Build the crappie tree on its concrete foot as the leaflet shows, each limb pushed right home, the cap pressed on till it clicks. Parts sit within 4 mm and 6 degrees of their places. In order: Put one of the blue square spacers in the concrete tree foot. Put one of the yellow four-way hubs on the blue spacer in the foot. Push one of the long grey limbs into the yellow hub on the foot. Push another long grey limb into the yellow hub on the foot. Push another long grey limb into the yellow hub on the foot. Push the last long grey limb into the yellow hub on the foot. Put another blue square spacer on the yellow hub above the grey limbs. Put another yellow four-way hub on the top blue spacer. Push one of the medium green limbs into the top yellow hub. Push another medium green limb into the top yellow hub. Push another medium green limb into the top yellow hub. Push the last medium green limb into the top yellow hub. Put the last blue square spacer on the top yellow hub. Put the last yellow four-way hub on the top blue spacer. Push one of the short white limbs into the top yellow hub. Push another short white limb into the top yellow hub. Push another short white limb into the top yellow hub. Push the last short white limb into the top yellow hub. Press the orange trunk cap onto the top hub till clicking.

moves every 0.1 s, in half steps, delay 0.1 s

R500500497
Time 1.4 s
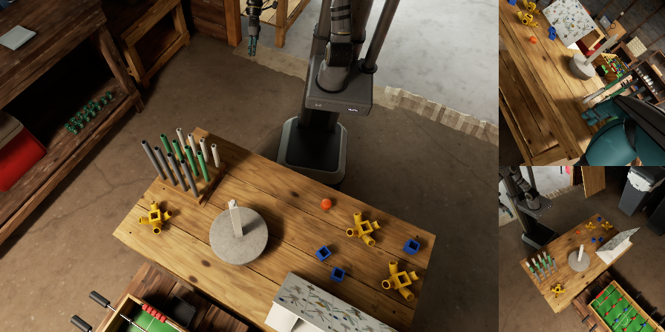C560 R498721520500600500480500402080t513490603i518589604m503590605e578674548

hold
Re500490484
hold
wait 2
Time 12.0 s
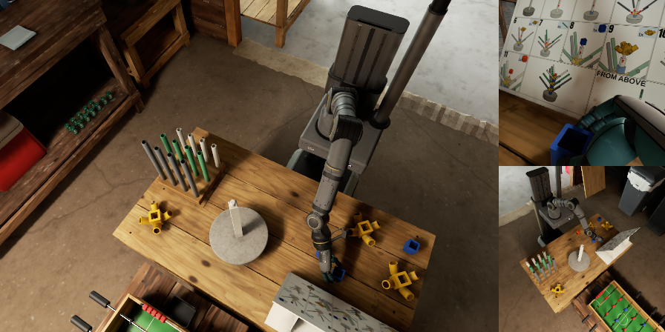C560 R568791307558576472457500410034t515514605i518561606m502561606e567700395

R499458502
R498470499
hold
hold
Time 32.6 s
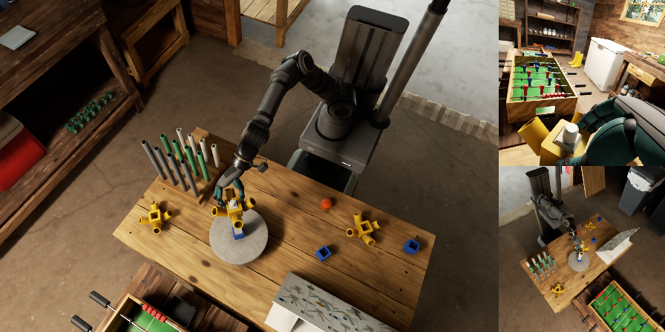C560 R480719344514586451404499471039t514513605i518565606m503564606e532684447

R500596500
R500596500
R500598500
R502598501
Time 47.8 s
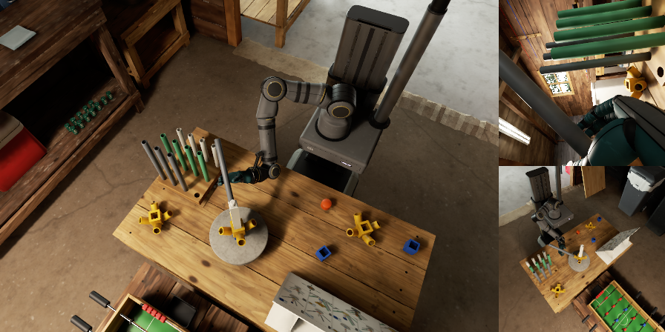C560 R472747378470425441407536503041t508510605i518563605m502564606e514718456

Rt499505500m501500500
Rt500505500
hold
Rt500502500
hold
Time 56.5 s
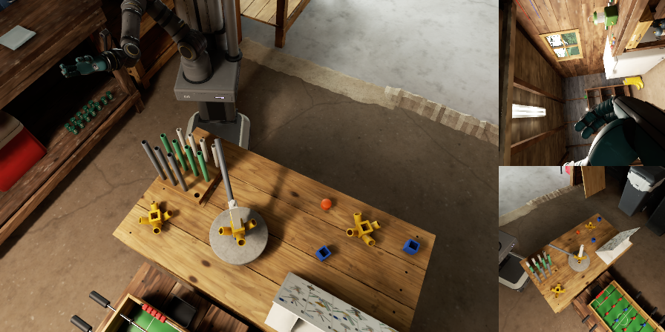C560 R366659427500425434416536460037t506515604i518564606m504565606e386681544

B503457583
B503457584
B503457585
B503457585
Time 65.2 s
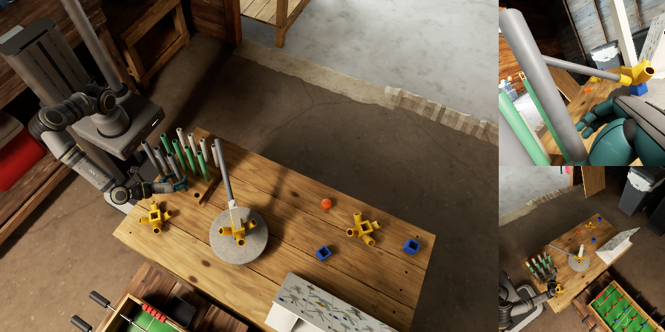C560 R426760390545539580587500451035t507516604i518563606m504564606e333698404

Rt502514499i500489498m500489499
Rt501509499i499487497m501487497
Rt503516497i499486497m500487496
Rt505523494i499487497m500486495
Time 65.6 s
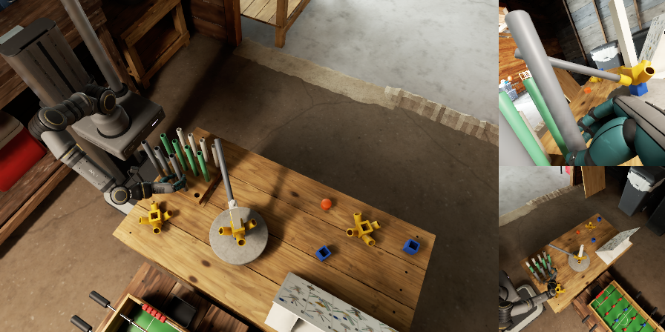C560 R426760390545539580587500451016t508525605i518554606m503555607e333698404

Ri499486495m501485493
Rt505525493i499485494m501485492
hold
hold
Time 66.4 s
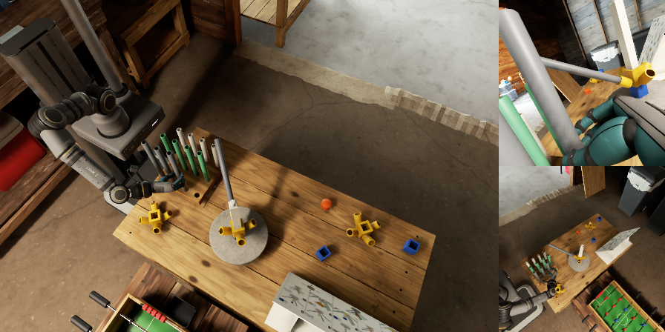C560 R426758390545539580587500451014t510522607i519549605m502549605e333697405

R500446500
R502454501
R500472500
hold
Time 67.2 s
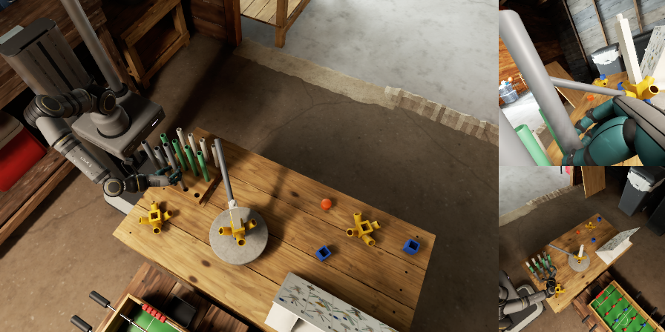C560 R426746390545539580587500451014t510522607i519549605m502549605e333690409

R495470481516526493500
R493466475519532490500
R493462469522536489500
R492462467523536490500
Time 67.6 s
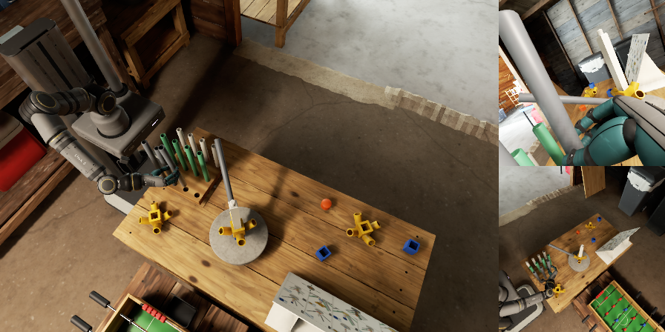C560 R426741386559529575578501438014t510522607i519549605m502549605e329688412

R494462463525536491500
R494462461527536492500
R496466457527536492500
R497468454527536492500
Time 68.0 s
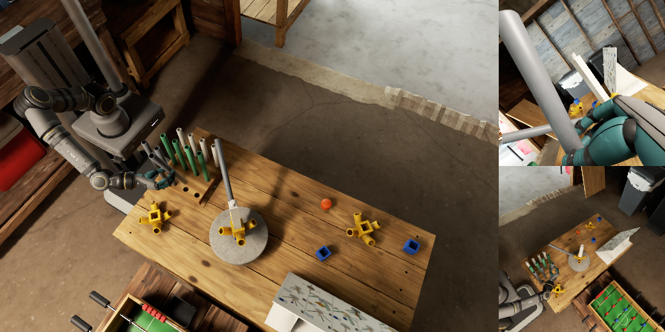C560 R425733379576514563563508422014t510522607i519549605m502549605e325687415

R499472450527536492500
R502476447525536491500
R505480441526536489500
R507486436524536488500
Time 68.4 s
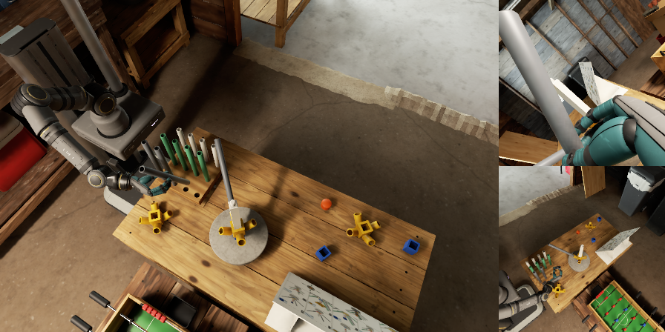C560 R425728369589500546545519413014t510522607i519549605m502549605e322686417

R509492430523536486500
R512498427522536483500
R517508423518536482500
R520518420515538478500
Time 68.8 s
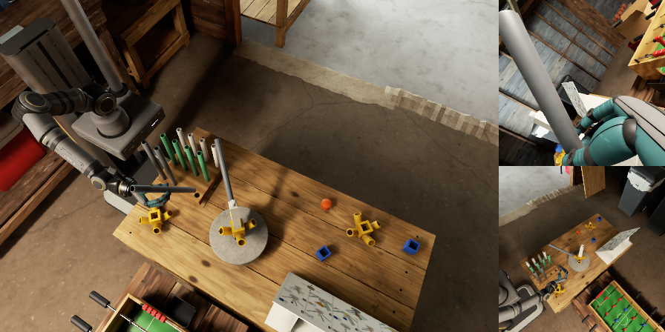C560 R426726358595488527530527408014t510522607i519549605m502549605e321691414

R524530419510538476500
R527538418506538474500e555550449
R530542421502536475500
R530544428499534476500
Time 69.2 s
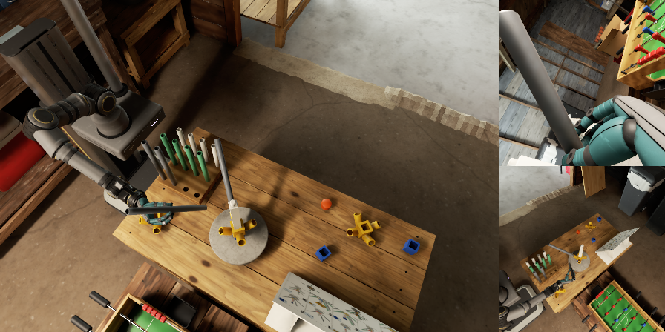C560 R431731340596470502511531406014t510522607i519549605m502549605e326700405

R526542442498530480500
R520534456498522484500
R512522475497514490500
hold
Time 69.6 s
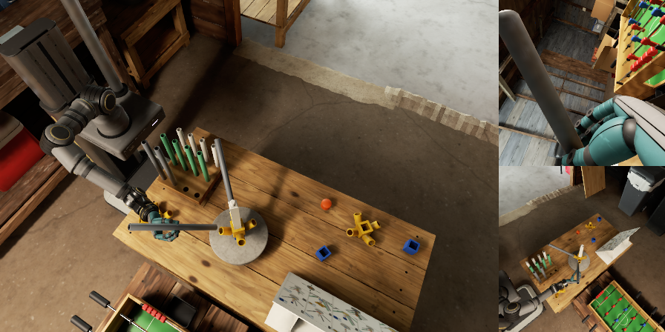C560 R434737330590459487500530405014t510522607i519549605m502549605e335711397

hold
hold
R499496502507506503500
R497492501517510505500
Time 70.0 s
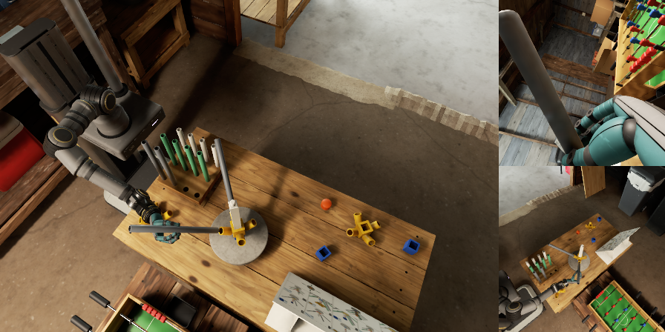C560 R435738329590458485498529404014t510522607i519549605m502549605e337713397

R497490503526516506500
R496490505532520507500
R496492505532524507500e521438524
R496494505532526507500
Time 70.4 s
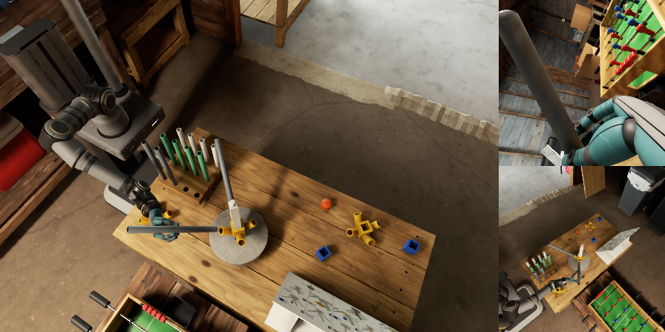C560 R434737329589465470487544411014t510522607i519549605m502549605e337707399

R498498506526522504500
R498500504522518505500
hold
hold
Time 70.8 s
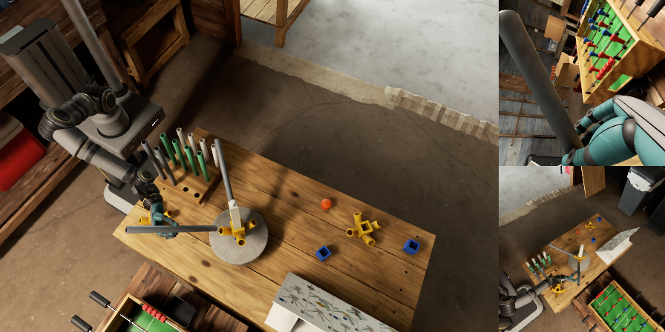C560 R433737329585473454475557422014t510522607i519549605m502549605e341698403

R500498500502502501500
hold
hold
hold
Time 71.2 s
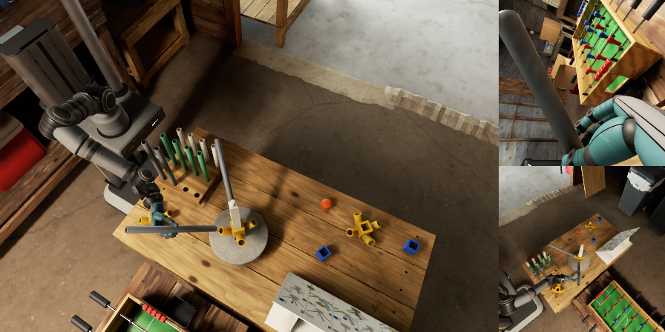C560 R433737329584474452474558423014t510522607i519549605m502549605e342697403

R506506500
R512510503497502501500
R516514504497504503500
R516512504494504504500
R514512503
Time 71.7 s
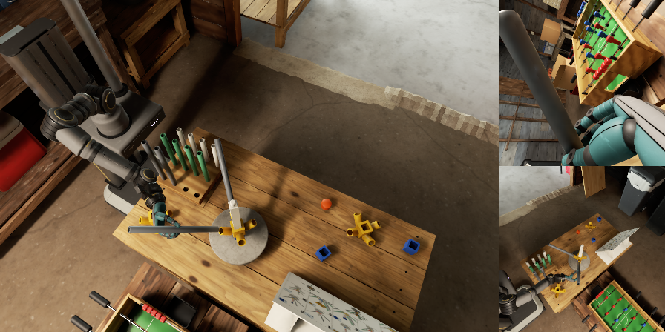C560 R435738330584474452472557422014t510522607i519549605m502549605e343698403

R510510502
R510508502
R510506502
R510506502
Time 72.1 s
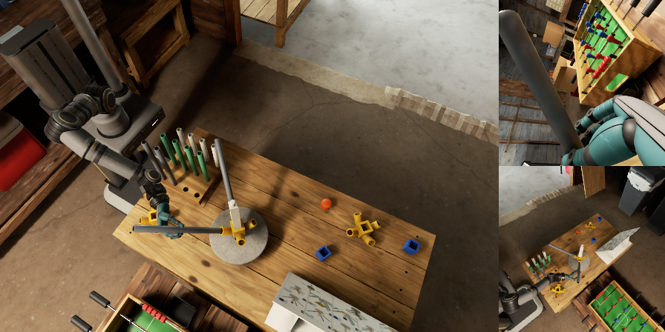C560 R437740330584475451471555422014t510522607i519549605m502549605e346700402

R508506501
R506504502
R504502502
hold
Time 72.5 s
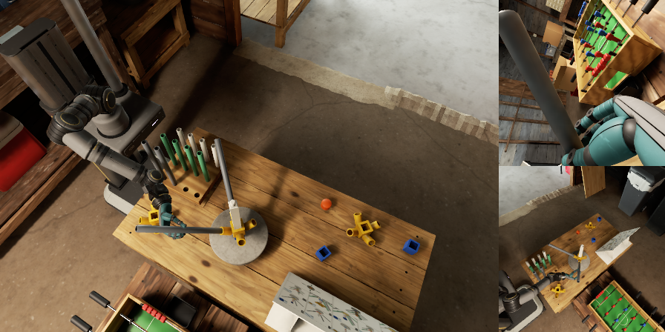C560 R438742330584475451471555422014t510522607i519549605m502549605e347701401

hold
hold
R508506501
R516512504
R521518506
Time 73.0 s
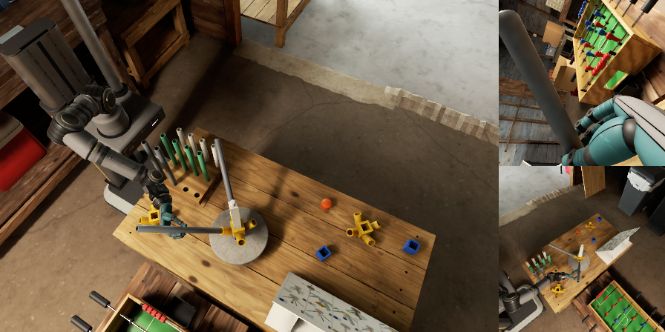C560 R439742331584475451471555422014t510522607i519549605m502549605e347701401

R521518506
R519518506
R517514505e520510498
R516512504
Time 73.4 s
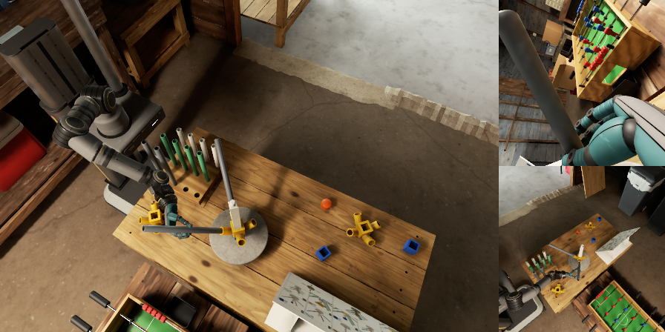C560 R442745332584475451471555422014t510522607i519549605m502549605e350704399

R512508503
hold
R506504502
hold
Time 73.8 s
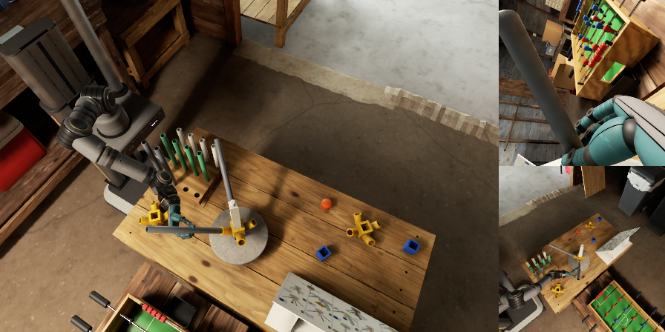C560 R444747332583474451471555422014t511522607i519549605m502549605e352705399

R506502502
hold
Rt498494499i500502499m500503499
Rt497486499i500507500m500508499
Rt498486498i499508499
Rt498484497i499507499m500508498
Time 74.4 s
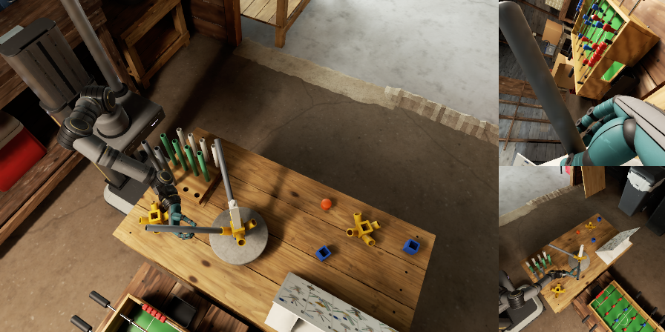C560 R445747332584475451471555422026t509515606i519553604m502553604e352705399

Rt498488498i501510500m499510500
Rt498495499i502509501m499510501
Rt500505500i500506501m500506502
Rt501510500i499502501m501501502
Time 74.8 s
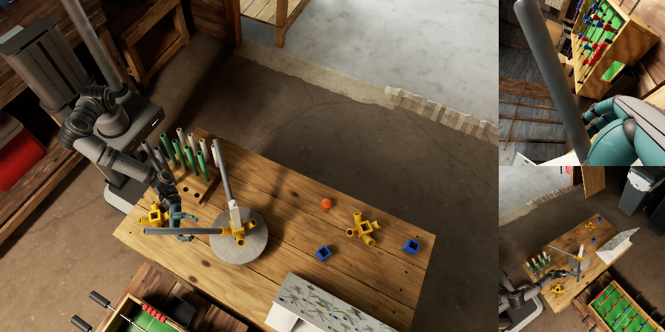C560 R445747332584475451471555422049t507502604i520563604m501565604e353705399

Rt501510500m502499501
Rt500507500i499500501
Rt500504500
Ri499500500
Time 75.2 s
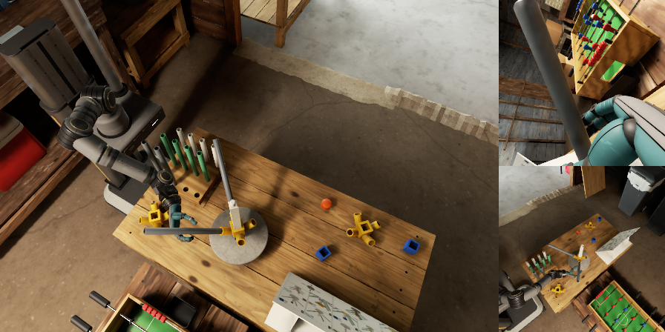C560 R445747332584475451471555422039t508512604i519564605m503565605e352705399

hold
Rt500501500
R497500501
R480506511
R460512523
R449514529498494506500
R450514532495486511500e457474510
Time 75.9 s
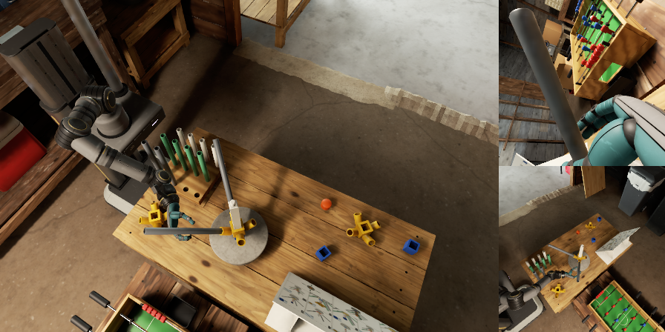C560 R442748334584475451471555422037t508515604i518564605m503565605e350705399

R455514531491476518500
R457514530489470521500
R456514529486464523500
R455516531487462521500
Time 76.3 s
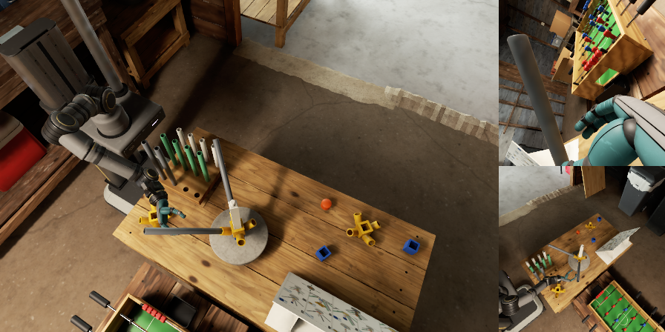C560 R434751340591481463476549416037t508515604i518564605m503564605e342700401

R454518533488460519500e434496514
R455520536488458514500e433506511
R455520536487456510500
R457522536489456506500
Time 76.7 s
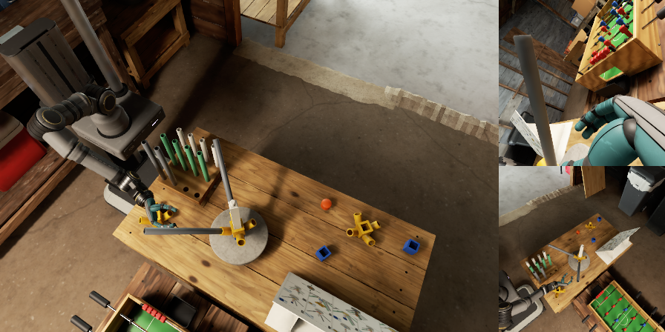C560 R427754346598489484489541409037t508515604i518564605m503564605e330699404

R457522536488456502500e430540508
R458522539487456499500e446540506
R461524542486456497500e464530505
R463524548487454495500
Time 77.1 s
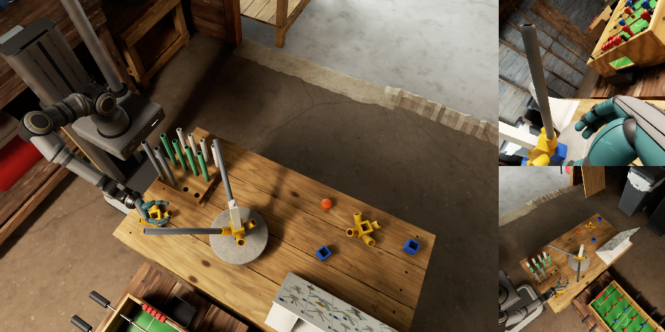C560 R418758355599493514516533407037t508515604i518564605m503564605e318705406

R468524552488454493500
R470526557487456490500
R474526565486458488500
R476526570483458484500
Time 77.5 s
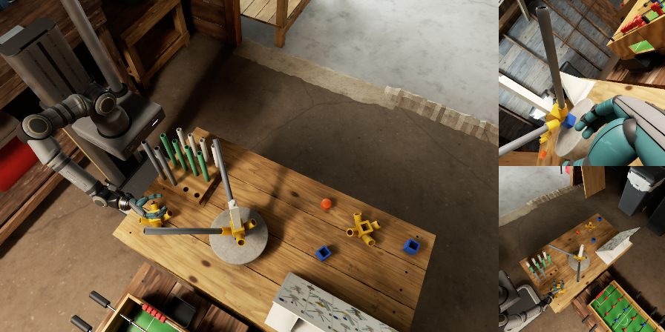C560 R412762365591491540541524412037t508515604i518564605m503564605e315708406

R480524576480458485500
R483524579478462485500
R489522580479468487500
R499516575481474488500
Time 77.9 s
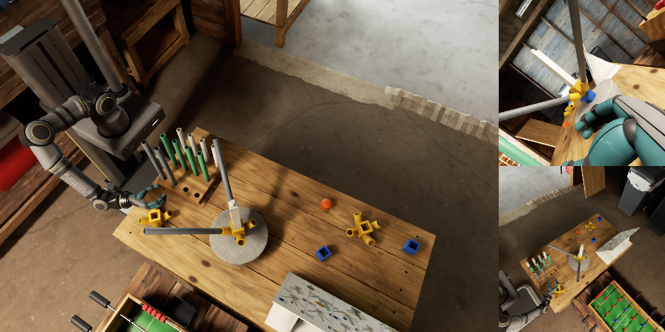C560 R408766377579490560561512422037t508515604i518564605m503564605e315713404

R515508564488484493500
R528500553
R536496543
R535496536
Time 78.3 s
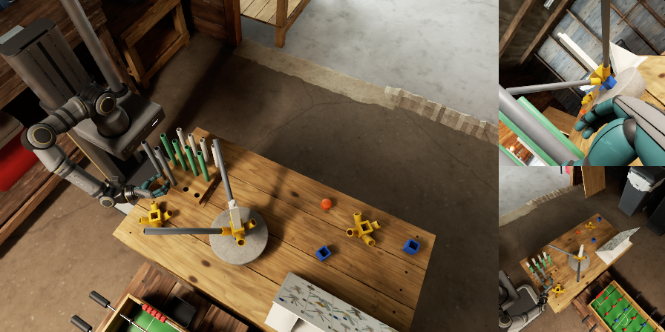C560 R408769390570492571572500430037t508515604i518564605m503564605e315715403

R525498523
R513498512
hold
hold
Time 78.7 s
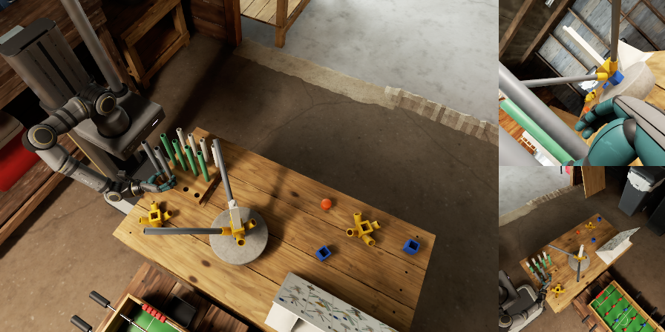C560 R413769396569492572572500430037t508515604i518564605m503564605e316716403

hold
Rt502514500i500491501m500491501
Rt502515500i501490500m500492501
Rt502516500i501490500m500491501
Rt501512499i500488498m500490499
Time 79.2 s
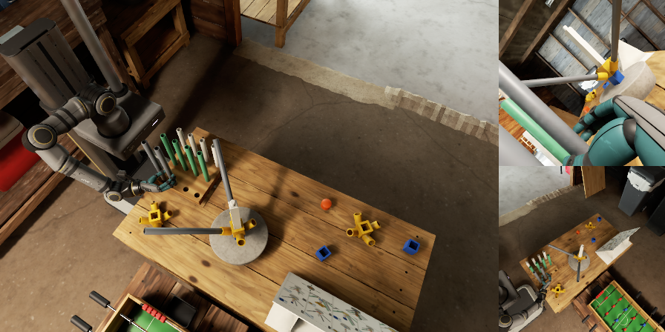C560 R413769396569492572572500430022t510523605i518558606m503559606e316716403

Rt502515497i499488497m500489498
Rt504522494i499487497m501489498
Rt504525493m501489497
hold
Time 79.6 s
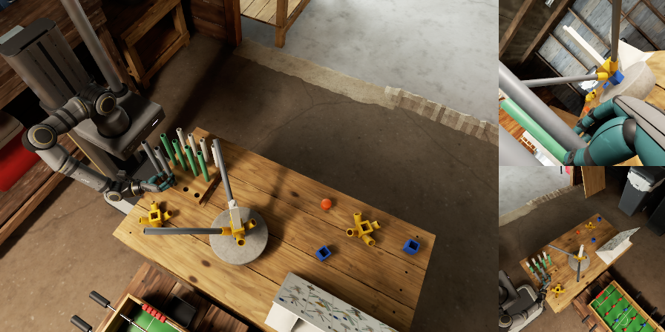C560 R413769396569492572572500430015t510525606i518554606m503554607e316716403

Rt504525492
Ri499488496
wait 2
R502482501
R502464501
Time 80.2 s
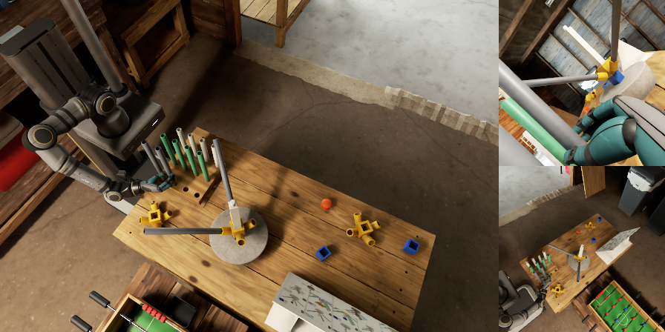C560 R413768396569492572572500430015t511527606i519555606m503554608e316716403

R502448501
R500442500
R500446500
R500456500
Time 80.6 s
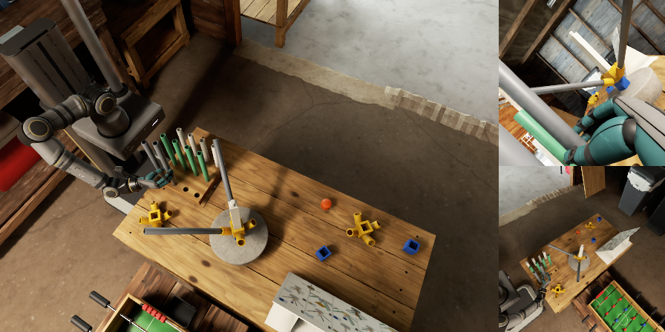C560 R413759397569493572572500430015t511527606i519555606m503554608e315710405

R503472499
hold
hold
hold
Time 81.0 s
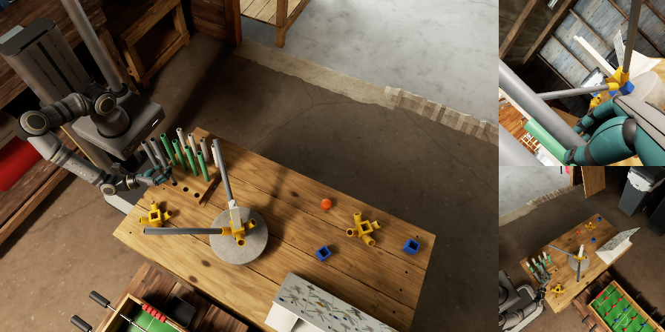C560 R413755396569493572572500430015t511527606i519554606m503554608e315705407

R499474493493504497500
R499446487483508493500
R499414482477514488500
R499396480471518486500
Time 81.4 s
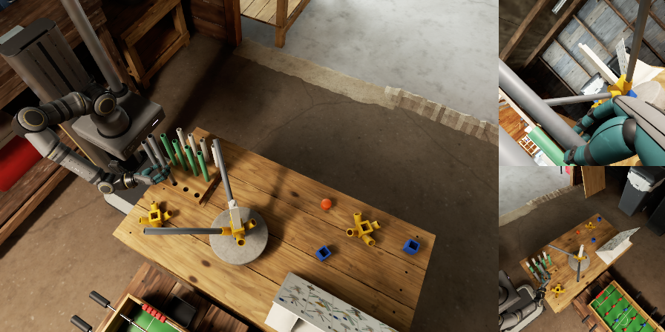C560 R413749395571495570570494428015t511527606i519554606m503554608e314703409

R502386479467520485500
R504382480466520484500
R506380481466520482500
R507378483468520483500
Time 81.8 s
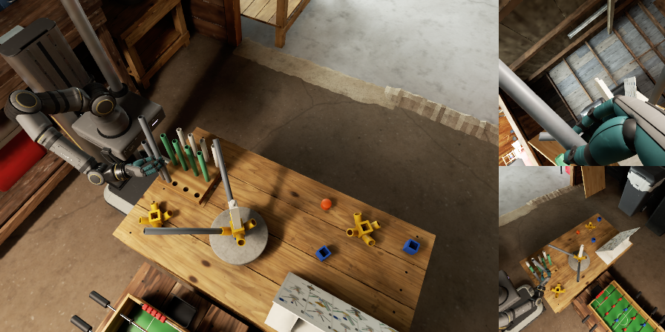C560 R414729391579502561559473424015t511527606i519554606m503554608e311693418

R511378485468520483500
R512380487467520480500
R513380488467520480500
R513380488467520480500
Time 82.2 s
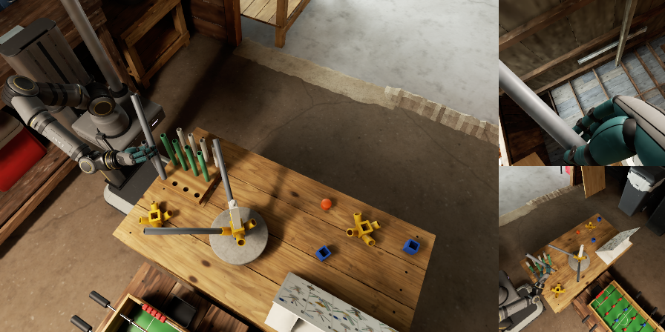C560 R415707388586505550546452426015t511527606i519554606m503554608e310686427

R515380491467520480500
R515382491467522480500
R516382492467522480500
R516384493467520480500
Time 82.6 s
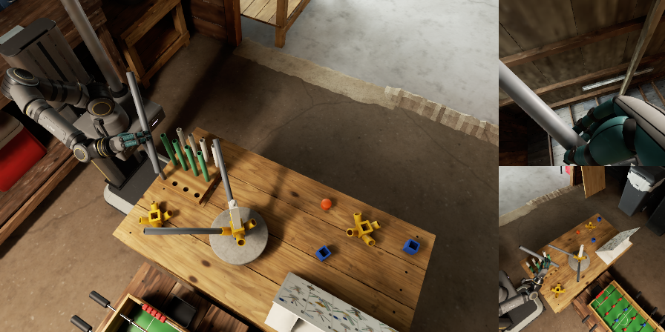C560 R418689386592505539532434432015t511527606i519554606m503554608e310683432

R516386493467520480500
R516386493467520480500
R516386493467522480500
R516386493467522480500
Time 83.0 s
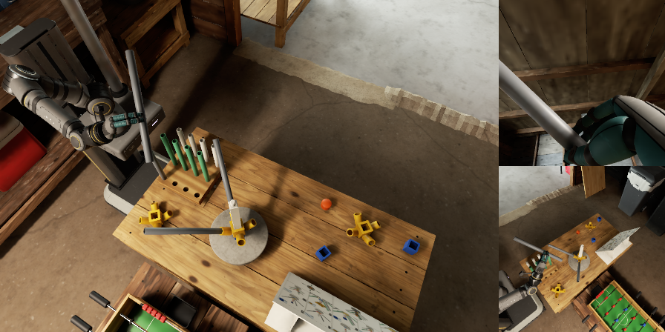C560 R420668385596501526516418444015t511527606i519554606m503554608e312681434

R517388494467520480500
R516390493469520481500
R516394493469520481500
R511402494471520482500
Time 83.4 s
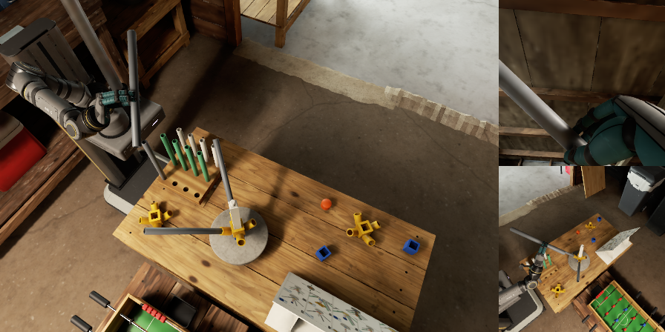C560 R424645383599493513498407464015t511527606i519554606m503554608e317678433

R509418493476516484500
R507438494484512487500
R506462496490508492500
hold
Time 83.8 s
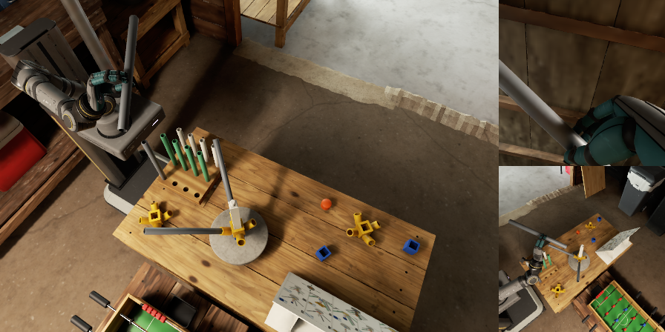C560 R425630382599485505487403478015t511527606i519554606m503554608e324675432

R501496498
hold
hold
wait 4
R501500498 B500503500
